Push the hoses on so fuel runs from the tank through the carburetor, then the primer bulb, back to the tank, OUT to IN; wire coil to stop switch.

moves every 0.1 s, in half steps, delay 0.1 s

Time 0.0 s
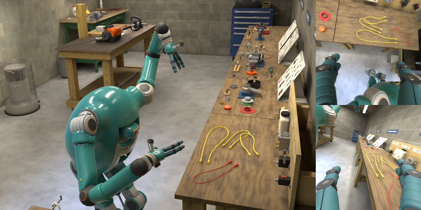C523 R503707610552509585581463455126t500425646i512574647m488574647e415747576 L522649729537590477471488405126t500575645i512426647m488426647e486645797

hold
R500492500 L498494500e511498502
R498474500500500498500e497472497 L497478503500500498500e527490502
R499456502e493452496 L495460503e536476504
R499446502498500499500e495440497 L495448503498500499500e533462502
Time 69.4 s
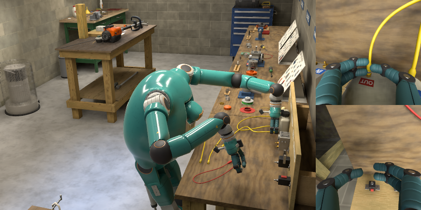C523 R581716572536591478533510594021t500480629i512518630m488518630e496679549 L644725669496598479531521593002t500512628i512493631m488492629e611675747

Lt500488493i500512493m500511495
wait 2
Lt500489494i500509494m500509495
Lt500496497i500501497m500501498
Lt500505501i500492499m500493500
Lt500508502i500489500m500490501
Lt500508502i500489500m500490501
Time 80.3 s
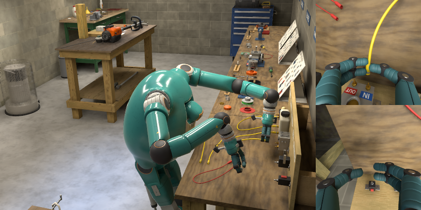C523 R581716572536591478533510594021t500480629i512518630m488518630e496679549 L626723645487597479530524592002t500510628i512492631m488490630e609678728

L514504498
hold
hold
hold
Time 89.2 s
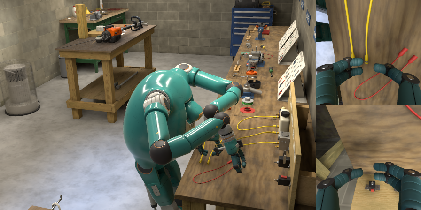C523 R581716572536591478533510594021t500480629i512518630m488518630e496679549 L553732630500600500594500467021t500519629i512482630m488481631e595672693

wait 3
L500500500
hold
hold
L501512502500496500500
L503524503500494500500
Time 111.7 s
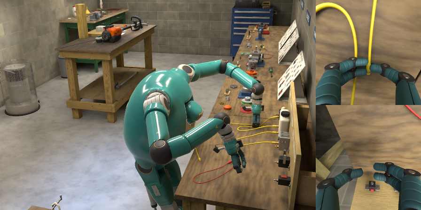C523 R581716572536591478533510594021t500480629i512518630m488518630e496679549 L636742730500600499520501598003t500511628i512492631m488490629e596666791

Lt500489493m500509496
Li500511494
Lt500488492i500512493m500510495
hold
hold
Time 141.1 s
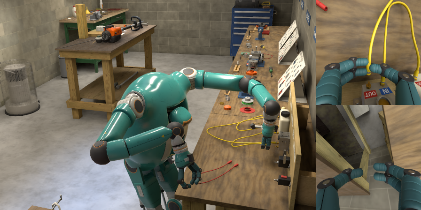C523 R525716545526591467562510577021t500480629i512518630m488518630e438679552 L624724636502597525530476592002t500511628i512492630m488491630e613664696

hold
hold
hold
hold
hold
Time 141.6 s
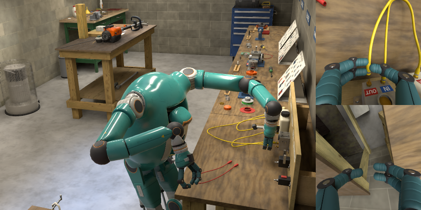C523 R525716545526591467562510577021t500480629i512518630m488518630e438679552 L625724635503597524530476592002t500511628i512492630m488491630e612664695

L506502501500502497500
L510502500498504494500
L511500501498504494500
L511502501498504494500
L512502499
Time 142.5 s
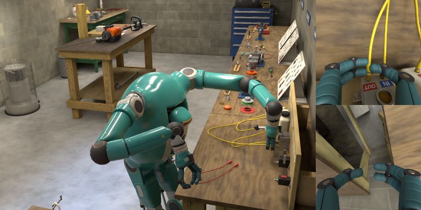C523 R525716545526591467562510577021t500480629i512518630m488518630e438679552 L629725635508597523532476592002t500511628i512492630m488491630e613664696

L506502498
L504502499
L504500499
L506498498
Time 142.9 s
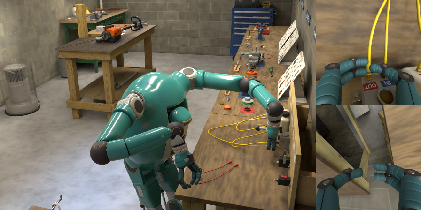C523 R525716545526591467562510577021t500480629i512518630m488518630e438679552 L630725635508597523532476592002t500511628i512492630m488491630e612664695

L508498497
L510500497
L512500496
L515498496
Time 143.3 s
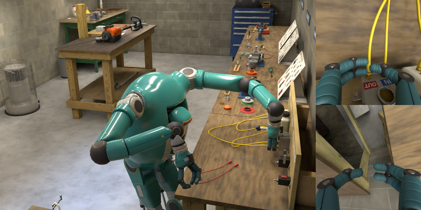C523 R525716545526591467562510577021t500480629i512518630m488518630e438679552 L631725634508597523532476592002t500511628i512492630m488491630e612664694

L515498496
L516500495
L519500495
L521498494
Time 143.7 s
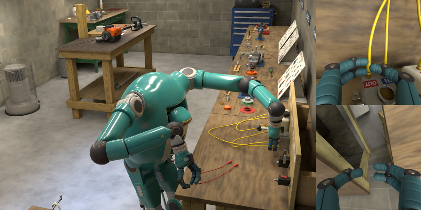C523 R525716545526591467562510577021t500480629i512518630m488518630e438679552 L632725634507597523532476592002t500511628i512492630m488491630e612664693

hold
L515498496
hold
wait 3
L510500497
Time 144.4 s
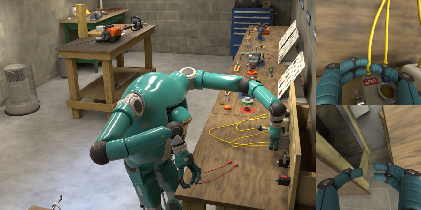C523 R525716545526591467562510577021t500480629i512518630m488518630e438679552 L633725634508597523532476592002t500511629i512492630m488491630e612664693

L506500498
L504500499
L500500500
hold
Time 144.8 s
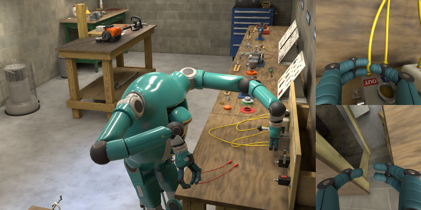C523 R525716545526591467562510577021t500480629i512518630m488518630e438679552 L633725634508597523532476592002t500511628i512492630m488491630e612664693

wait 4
Lt500489493i500509494m500510495
Lt500497497i500501497m500502498
Lt500506501i500493500m500494500
Lt500509502i500490501m500491501
Lt500509502i500490501m500491501
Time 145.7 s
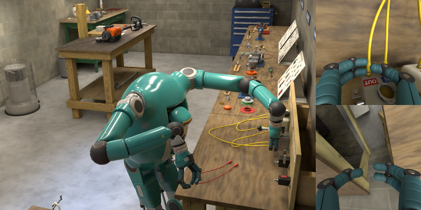C523 R525716545526591467562510577021t500480629i512518630m488518630e438679552 L633725634508597523532476592005t500512628i512490630m488489630e612664694

Lt500505500i500494500m500495500
Lt500501500i500498500m500498500
hold
Lt500499500
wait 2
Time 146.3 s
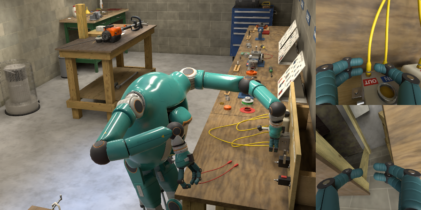C523 R525716545526591467562510577021t500480629i512518630m488518630e438679552 L633725634508597523532476592021t500519630i512481631m488481630e612664694

hold
hold
L501500502
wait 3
L498488497
L492478496
L474468500e502476506
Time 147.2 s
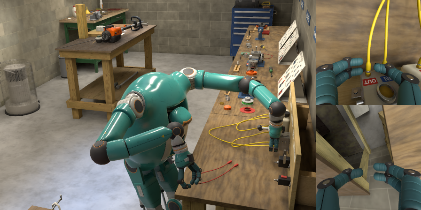C523 R525716545526591467562510577021t500480629i512518630m488518630e438679552 L633724634508597523532476592021t500519630i512482631m488481630e612664694

L456462509499502498500
L441470525494508492500
L435486543490514487500
L458494567486518485500
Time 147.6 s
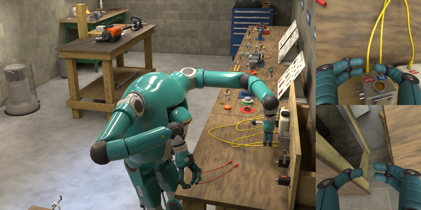C523 R525716545526591467562510577021t500480629i512518630m488518630e438679552 L624717636512597520534477591021t500519630i512482631m488481630e614659699

L493496589486520485500
L517498598486518485500
L530500595485518487500
L535500594483520485500
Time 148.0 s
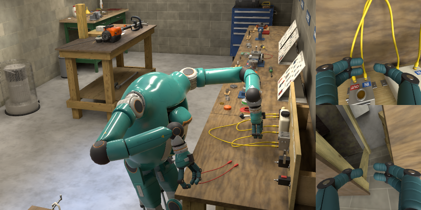C523 R525716545526591467562510578021t500480629i512518630m488518630e438679552 L621716653526596507544482588021t500519630i512482631m488481630e617657724

L536500596483520485500
L533498588485518487500
L528500579487516490500
L521500557490512493500
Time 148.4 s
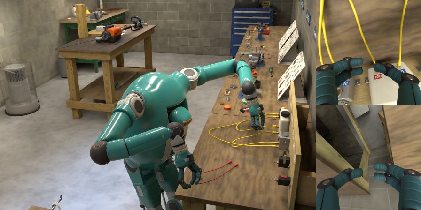C523 R525716545526591467562510578021t500480629i512518630m488518630e438679552 L629716673536593490555488583021t500519630i512482631m488481630e610652753

L514500535494506495500
L507500515498502497500
hold
L501500502
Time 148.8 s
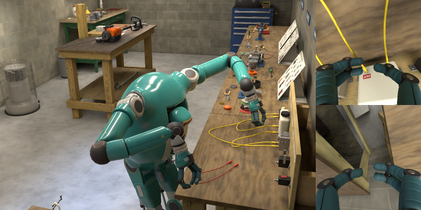C523 R525716545526591467562510577021t500480629i512518630m488518630e438679552 L632716682539591483559490580021t500519630i512482631m488481630e603648765

hold
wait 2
B500501503
B502504514
B504509530
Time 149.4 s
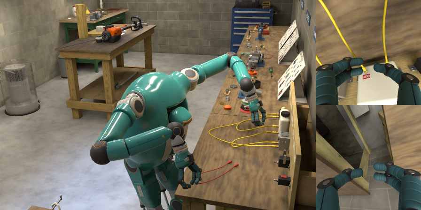C523 R526716545526591467562510578021t500480629i512518630m488518630e438679552 L632716682539591483559489580021t500519630i512482631m488481630e603648766

B505515546
B506519557
B507521564
B508520564
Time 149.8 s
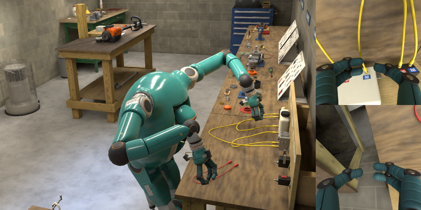C523 R548716554530591471552510585021t500480629i512518630m488518630e460679550 L636716704541591489548489587021t500519630i512482631m488481630e596648782

B507518559
B505515549
B504511535
B502505517
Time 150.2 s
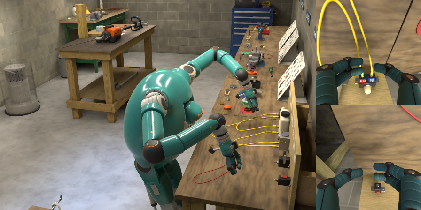C523 R577716571535591477536510593021t500480629i512518630m488518630e492679551 L637716734542591496532490594021t500519630i512482631m488481630e583648804

L499500496500500500500
hold
L499498498
hold
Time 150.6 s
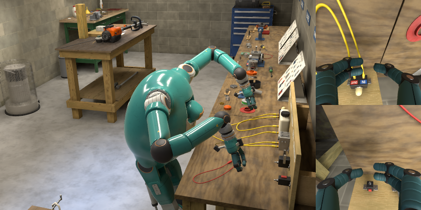C523 R581716574536591478533510594021t500480629i512518630m488518630e497679552 L636716739542591497529490595021t500519630i512482631m488481630e581648808

hold
hold
hold
R501500508501496504500
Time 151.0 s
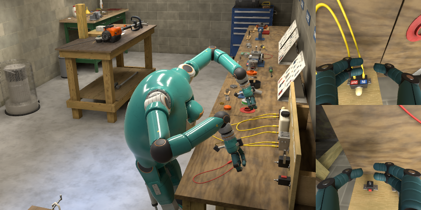C523 R581716574536591478533510594021t500480629i512518630m488518630e497679552 L636716739542591497529490595021t500519630i512482631m488481630e581648808

R502502520503488510500
R505506542505474515500
R507508565502462518500
R506510584494452515500
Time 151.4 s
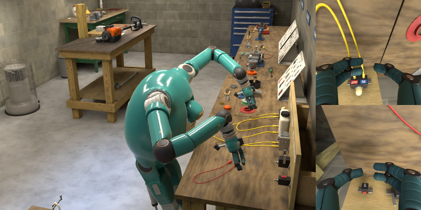C523 R582717579532593483523510597021t500480629i512518630m488518630e501680552 L636716739542591497529490595021t500519630i512482631m488481630e581648808

R506514595490446509500
R505518599492444509500
R506524597495442510500
R509534585499446517500
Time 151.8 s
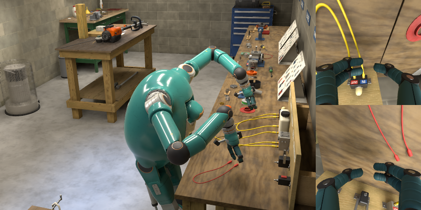C523 R583720599528595490482515597021t500480629i512518630m488518630e515684556 L636716739542591497529490595021t500519630i512482631m488481630e581648808

R507540573503450528500e568508528
R505540555503460535500e566490527
R506536538503470535500e558482523
R504528524501480523500e540490519
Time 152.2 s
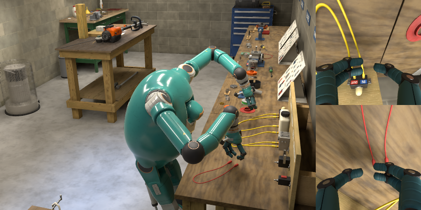C523 R584728616511599499446507584021t500480629i512518630m488518630e530686562 L636716739542591497529490595021t500519630i512482631m488481630e581648808

R501520516501490510500
R501510508
R501504502500500500500
hold
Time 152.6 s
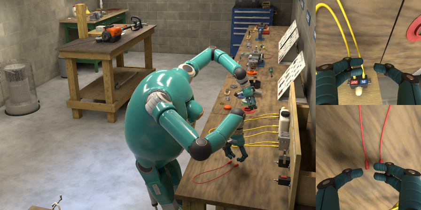C523 R585733620500600500438500578021t500480629i512518630m488518630e535686565 L636716739542591497529490595021t500519630i512482631m488481630e581648808

hold
hold
R501510496500498500500
R502520493
R502528493500496500500
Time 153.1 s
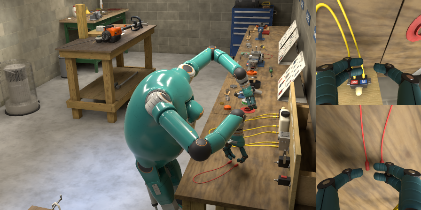C523 R585735619500600500437500578021t500480629i512518630m488518630e535686565 L636716739542591497529490595021t500519630i512482631m488481630e581648808

R500528494
R501522496500498500500
R501518497
R503514497
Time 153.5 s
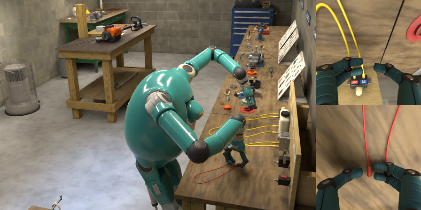C523 R585740618500600500435500576021t500480629i512518630m488518630e534688565 L636716739542591497529490595021t500519630i512482631m488481630e581648808

R506510494
R508506491
R507506489
R506510492m500500501
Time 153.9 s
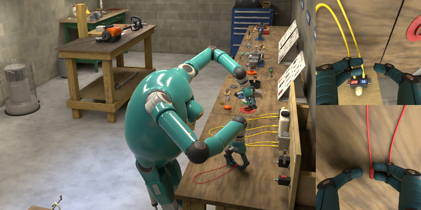C523 R586742616500600500435500576021t500480629i512518630m488518630e533689565 L636716739542591497529490595021t500519630i512482631m488481630e581648808

R503514497
hold
Ri500500501m500502502
Rt500500501m500502502
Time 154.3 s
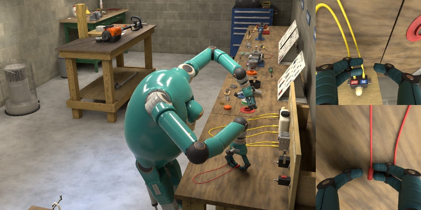C523 R587743615500600500436500576020t500480629i512518630m488517630e533689565 L636716739542591497529490595021t500519630i512482631m488481630e581648808

Rm500503502
hold
Ri500501502m500504502
Rt500500501
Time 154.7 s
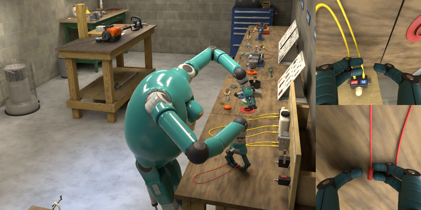C523 R587743616500600500436500576020t500480629i512518630m488517630e533689565 L636716739542591497529490595021t500519630i512482631m488481630e581649808

Rm500504502
R498508501m500504502
hold
Rt500500501i500502502
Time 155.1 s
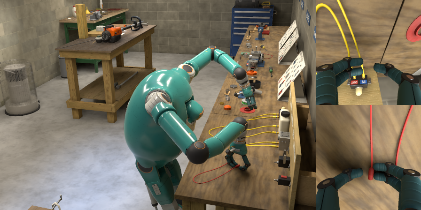C523 R587743616500600500436500576020t500481629i512518630m488518630e533689565 L636716739542591497529490595021t500519630i512482631m488481630e581649808

hold
hold
Rm500504503
hold
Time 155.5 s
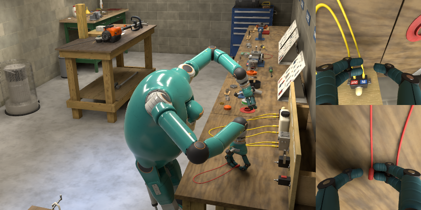C523 R587743615500600500436500576020t500481629i512518630m488518630e533689565 L636716739542591497529490595021t500519630i512482631m488481630e581648808

hold
Ri500502502
hold
Rt500501501i500500502m500501502
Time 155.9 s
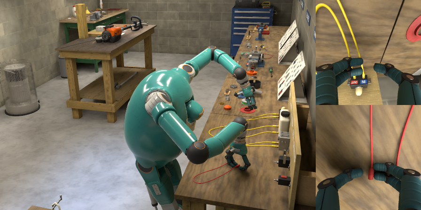C523 R587743615500600500436500576020t500481630i512518630m488518630e533689565 L636716739542591497529490595021t500519630i512482631m488481630e581648808

R496506501t500505500i500496501m500496501
Ri500495500m500495500
R497504499t500504500i500495500m500495500
Rt500503500i500495500m500495500
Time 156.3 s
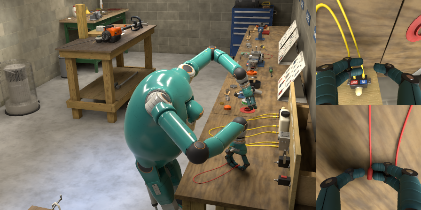C523 R587743616500600500435500576012t500485629i512514630m488515630e533689565 L636716739542591497529490595021t500519630i512482631m488481630e581649808

Rt500503500i500495500m500495500
Rt500503500i500495500m500495500
Rt500498500i500495500m500500501
Rt500500499i500499500m500499500
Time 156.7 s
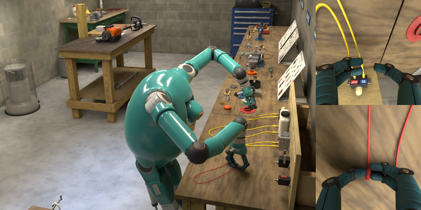C523 R587743616500600500435500576006t500487630i512510631m488510631e533689565 L636716739542591497529490595021t500519630i512482631m488481630e581648808

Rt500506497i500496498m500495498
Rt500512493i500492495m500491495
Rt500514492i500490494m500489494
Rt500513492i500490494m500489494
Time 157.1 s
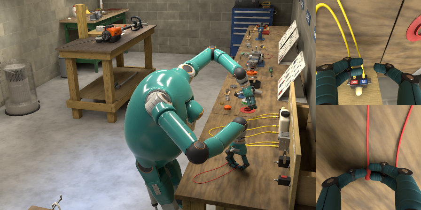C523 R587743616500600500435500576003t500489628i512508630m488509630e533689565 L636716739542591497529490595021t500519630i512482631m488481630e581648808

Ri500490494
hold
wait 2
R500494500
R500486500
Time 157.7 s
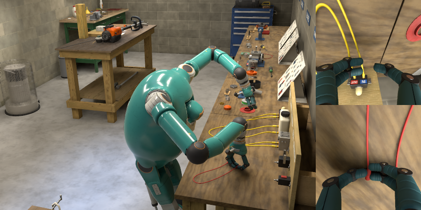C523 R587743615500600500435500576002t500489628i512508630m488509630e533689565 L636716739542591497529490595021t500519630i512482631m488481630e581648808

R500480500t500511493i500491495m500490495
R500476500t500509495i500493496m500492496
R497470499499504492500
R497464497496510482500
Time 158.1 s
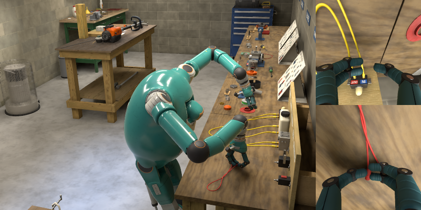C523 R587739616500600500435500576002t500489629i512508630m488509630e533687564 L636716739542591497529490595021t500519630i512482631m488481630e581648808

R498458486495520472500i500492496
R499452471494530462500
R498460448498538461500
R499472427501544464500
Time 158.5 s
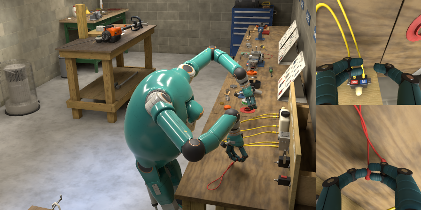C523 R587729612520598494449516584002t500489629i512508630m488509630e527683560 L636716739542591497529490595021t500519630i512482631m488481630e581648808

R502480411502548474500
R504482404506550487500
R508482403509552501500
R511484406509552514500
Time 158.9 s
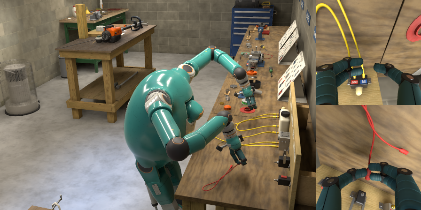C523 R588724593536592485486521597002t500489629i512508630m488509630e511677553 L636716739542591497529490595021t500519630i512482631m488481630e581648808

R523490415509548527500
R531496429507544535500t500510494m500491495
R536504448504536539500t500511494i500491495m500490495
R535508465502528537500t500512492i500489494m500489494e588488530
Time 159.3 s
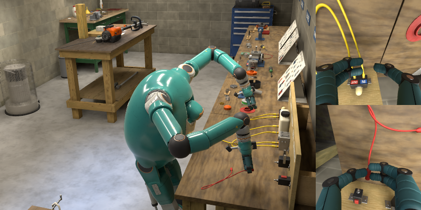C523 R591721574512598483519515597002t500489629i512508630m488509630e517675554 L636716739542591497529490595021t500519630i512482631m488481630e581648808

R532508477500518527500t500513492m500488494e569474526
R530506482500508513500t500512492i500490494m500489494e546476519
R525508488499502504500t500511493e528490514
R521508493t500509495i500492496m500491496
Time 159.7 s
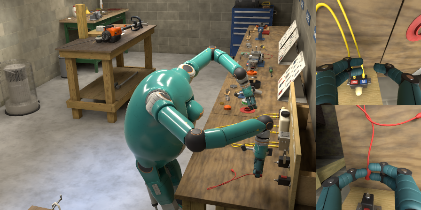C523 R598723568490598485530518594002t500489629i512508630m488509630e532672560 L636716739542591497529490595021t500519630i512482631m488481630e581648808

R513504496
hold
R500500500t500510494m500491495
hold
